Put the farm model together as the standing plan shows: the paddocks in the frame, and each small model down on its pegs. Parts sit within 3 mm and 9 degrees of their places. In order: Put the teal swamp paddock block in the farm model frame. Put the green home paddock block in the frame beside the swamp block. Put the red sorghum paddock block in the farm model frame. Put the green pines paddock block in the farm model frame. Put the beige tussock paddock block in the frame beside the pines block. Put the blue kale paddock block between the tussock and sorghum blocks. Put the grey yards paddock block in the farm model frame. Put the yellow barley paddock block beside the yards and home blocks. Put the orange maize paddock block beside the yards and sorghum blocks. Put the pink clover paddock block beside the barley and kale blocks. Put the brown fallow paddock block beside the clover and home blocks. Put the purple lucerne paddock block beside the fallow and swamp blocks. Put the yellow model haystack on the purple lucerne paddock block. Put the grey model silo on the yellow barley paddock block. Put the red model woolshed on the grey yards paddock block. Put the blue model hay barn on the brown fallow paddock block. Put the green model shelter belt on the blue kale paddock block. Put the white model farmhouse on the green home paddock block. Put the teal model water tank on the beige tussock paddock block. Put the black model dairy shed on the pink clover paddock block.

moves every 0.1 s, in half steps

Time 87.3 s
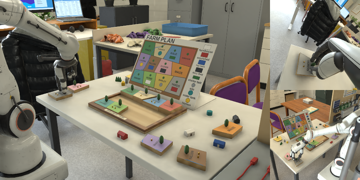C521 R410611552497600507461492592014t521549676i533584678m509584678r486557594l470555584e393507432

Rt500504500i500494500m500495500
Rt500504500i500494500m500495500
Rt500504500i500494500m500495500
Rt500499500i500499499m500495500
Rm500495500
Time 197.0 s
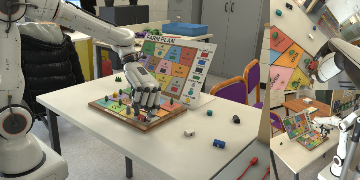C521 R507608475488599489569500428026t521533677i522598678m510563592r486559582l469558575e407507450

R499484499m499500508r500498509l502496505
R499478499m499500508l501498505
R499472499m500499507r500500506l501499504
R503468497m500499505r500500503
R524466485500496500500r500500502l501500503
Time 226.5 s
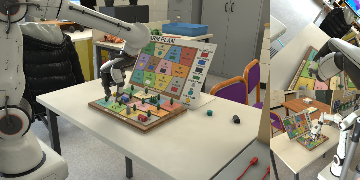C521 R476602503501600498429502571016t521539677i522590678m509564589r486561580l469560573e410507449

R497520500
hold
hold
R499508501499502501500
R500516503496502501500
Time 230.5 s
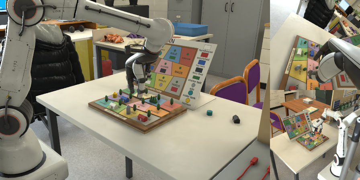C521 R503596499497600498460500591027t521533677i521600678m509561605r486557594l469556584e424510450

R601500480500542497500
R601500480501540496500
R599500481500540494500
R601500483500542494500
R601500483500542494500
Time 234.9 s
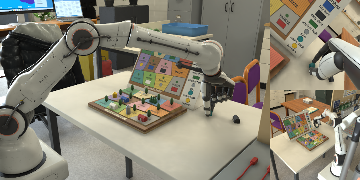C521 R576615497500600499558501582007t522544677i523585679m509562606r486557594l469556584e460532453

R497494500t501510497i501491496m500499495r500500496l501501496
R497472500m500500495r500500496
R496446499i501491498m500500495r500500496l501501496
R487422501501494499500m500500495r500500496
R473412501500488500500m500500496r500501496l501501497
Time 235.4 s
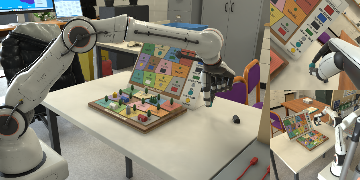C521 R574602497500600500555500583006t522545676i522584678m509562597r486557587l470557578e458530452

R443432502500476500500m500500496r500501496l500501497
R412460505500464500500m500500496r500501496l500501497
R399484512499456501500m500500496r499501496l500501497
R397492520500452503500m500500496r499501497l500501497
R401498533500452506500
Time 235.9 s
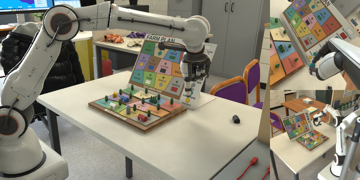C521 R551595500502600499521500598007t522545676i522584678m510562591r486559581l469559573e446520451

R403500544499454504500m500501497r500502498
R408500554499454504500
R409500558500454506500
R410500560500452506500
R410500560500454503500
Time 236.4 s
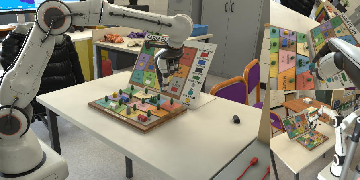C521 R526595515502600499478501598007t522545676i522584678m510563589r486560580l469559572e439517455

R412500561500454503500
R413502560501454504500
R420514553500458506500
R435524542499466504500
R459532526500480503500
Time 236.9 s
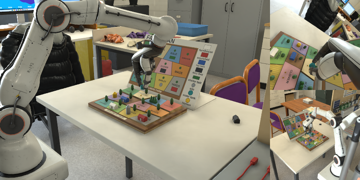C521 R506598529502600499444502583007t522545676i522584678m510563589r486560580l469559572e436516461

R483532511500492503500
R494520503
hold
hold
R499500499501500501500
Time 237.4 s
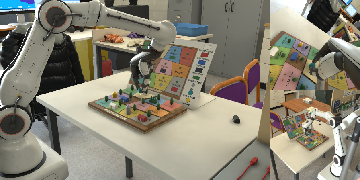C521 R505602530500600499443501582007t522545676i522584678m510563589r486560580l469559572e437517462

R499500499
hold
R499506499501500501500
R500512497504500501500
R500512497
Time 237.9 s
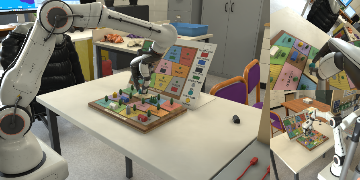C521 R505604530499600501443499582007t522545676i522584678m510563589r486560580l469559572e437517462

R499508496
R499506499
R499506499
R499504499
R499504499
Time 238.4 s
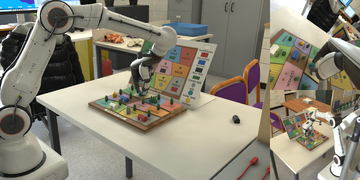C521 R505606530499600501443499582007t522545676i522584678m510563589r486560580l469559572e438517462

R499502499
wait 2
R499498499t501507498i501493498m500501500r500501499
R499500499t500502499i500498499m500501500
Rt500499500i500501500m500499500r500499500
Rt500499500i500501500m500499500r500499500
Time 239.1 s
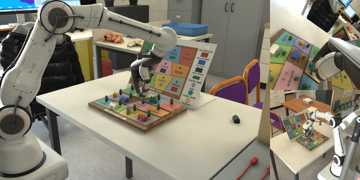C521 R505607530499600501443499582009t521544676i522586678m510563589r486560580l469559572e438517462

Rt500498500i500502500
R499498499t500498500i499502500
R499494499t500494500i499507500m500500502r500500502l500499502
R499490499t500489500i499512500m500496505r500499502
R499484499t500488500i500513499m499499509r500498508l501497507
R499478499t500493501i500509500m499500506r500499506l501498504
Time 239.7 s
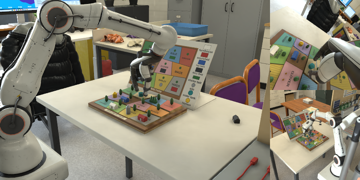C521 R505604530499600501443499582027t521531676i521600678m509561596r486558585l469557577e438517462

R499472499t500498500m499501509r500499504l501497505
R501468496m500500504r500500503l501498504
R523464483501506499500m500500503
R548462472503512494500m500500503r499500503l501500503
R570476460504516490500r499500503
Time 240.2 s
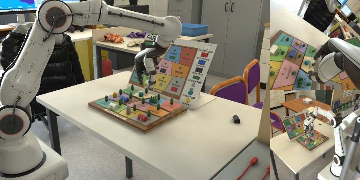C521 R513596526502600503448499585029t521531676i521602678m509561603r486558591l470554583e438517460

R581492451507518487500m500501503r500500503l500501502
R587500449507520487500m500501502r500500503
R588498447506520486500
R588500450504520484500
R587500449503522483500
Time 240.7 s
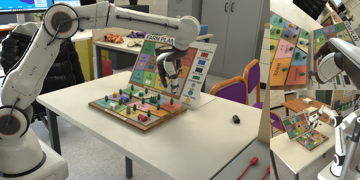C521 R538596512514599506465499593030t521531676i521602678m509561605r486558594l470555584e444520455

R585500450503522483500
R588498450503520483500
R587500451503520483500
R587500451503520483500
R587500451502520482500
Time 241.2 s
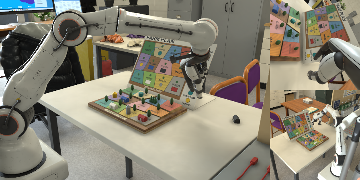C521 R563596499528596505483500599030t521531676i521602678m509561605r486558594l470555584e452525451

R588498450502520482500
R588498453500522483500
R588500453500522483500
R587504454499520482500
R584510454499520482500
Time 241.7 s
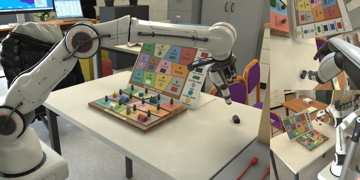C521 R588597486540592498503501600030t521531676i521602678m509561605r486558594l470555584e462533448

R565530467499516484500
R544550476499510487500
R523550489
R507538496500502494500
R499518501
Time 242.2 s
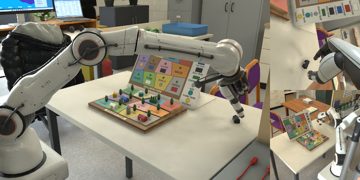C521 R597608481545589495509500600030t521531676i521602678m509561605r486558594l470555584e466538446

hold
hold
hold
R497516503500502500500
R496532504499504499500
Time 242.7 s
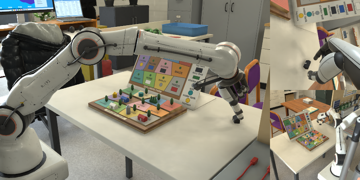C521 R597610481546589495510501599030t521531676i521602678m509561605r486558594l470555584e466537446

R496534504
R496522501
R497512500
hold
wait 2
Rt500504501i500494500
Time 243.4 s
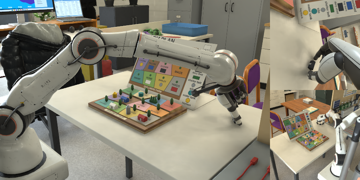C521 R597615482547588494511501599030t521531676i521602678m509561605r486558594l470555584e466537447

hold
Rt500505500i500494500
Rt500506500i500494500
Rt500506500i500494500
Rt500505500i500493500
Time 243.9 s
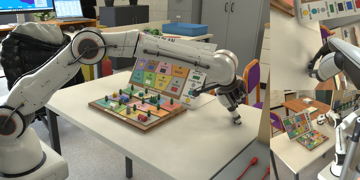C521 R597615482547588494511501599017t521539677i522593679m509561605r486558594l470555584e466537447

Rt500505500i500493500
Rt500504499i500496499
Rt501508498i501493498m500500497r500500497l500501498
Rt501511496i502490496m500499495r500500496l501501496
R499484499i501490497m500500495r500500496
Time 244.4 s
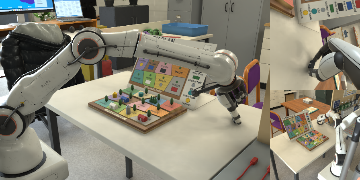C521 R597615482546588494511501599014t522540676i522591678m509561602r486558591l470556581e466537447

R497458500t501510497m500500495r500500496l501501496
R493432501500502500500m500500495r500500496l501501497
R487412504500506500500m500500496r500501496l501501497
R470418510500518500500m500500496r500501496l500501497
R447444518501534501500t500510498m500500496r500501496l500501497
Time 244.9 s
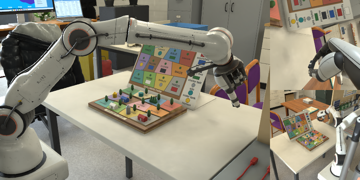C521 R593597483546588490521501598014t522541676i521591678m509562595r486558585l470558576e460531448

R432470522500544500500
R429488522499546501500m500501496r500501496l500501497
R432496522499544501500
R440500519497538500500
R446498516499534499500t501510498m500501498r499502499
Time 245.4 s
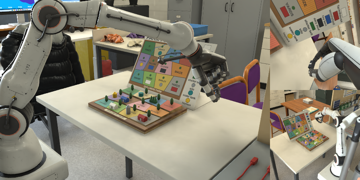C521 R575595487538588473558500582015t521541676i521591678m509563590r486559580l469559573e438516452

R449500516500532500500
R452500516499532501500
R453500515499532501500
R453498515497532500500
R449500516497534500500
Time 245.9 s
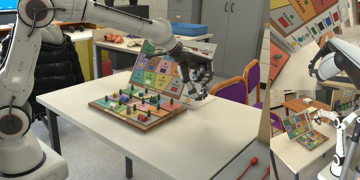C521 R562594491528589463580500560015t521541676i521591678m509564589r486561580l469559573e427511454

R445500518499538501500
R439500518499542501500
R436498518496546501500
R433500518496548501500
R432498519499550501500
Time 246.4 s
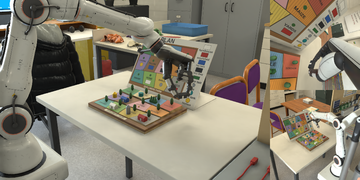C521 R544594496511589455597499523015t521541676i521591678m509564589r486561580l469559573e421510458

R431498518497550503500
R431500518497550503500
R432502519497550503500
R431502518496550504500
R431500515497550506500
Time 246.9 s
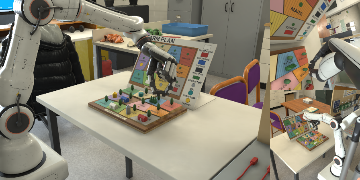C521 R526594500493589455598498481015t521541676i521591678m509564589r486561580l469559573e421511464

R431500515497550506500
R431502515497550506500
R431506515497550506500
R438516511497546506500
R448534509497538506500
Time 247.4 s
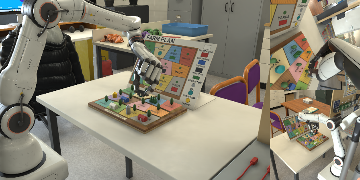C521 R506596504472589464577499437015t521541676i521591678m509564589r486561580l469559573e425514471

R463542505499526504500
R482540501499512504500
R494526500
R499510499
R500500497
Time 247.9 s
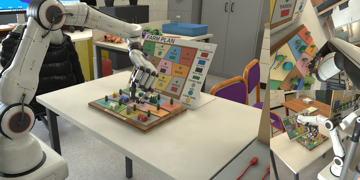C521 R502603505467588466572500430015t521541676i521591678m509564589r486561580l469559573e427516474

hold
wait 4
R499498496
hold
hold
R500500500
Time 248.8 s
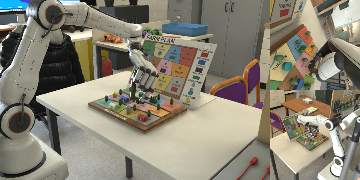C521 R502603505467588466572500430015t521541676i521591678m509564589r486561580l469559573e427516474

R500508500499502499500
R501516501
R500514500
R499508499
R499506499
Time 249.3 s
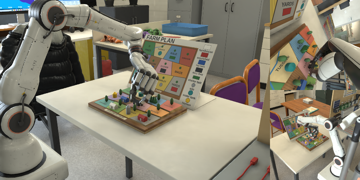C521 R503606505467588466571499430015t521541676i521591678m509564589r486561580l469559573e428517475

R499506499
R499506499
R499504499
R499502499
hold
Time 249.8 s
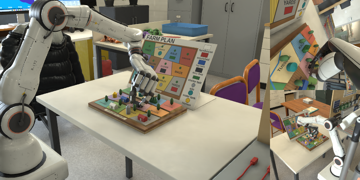C521 R503608505467588466571499430015t521541676i521591678m509564589r486561580l469559573e428517476

hold
R499500499t500507499i501492498
R499502499t500502499i500497499
Rt500499500i500501500
Rt500499500i500501500
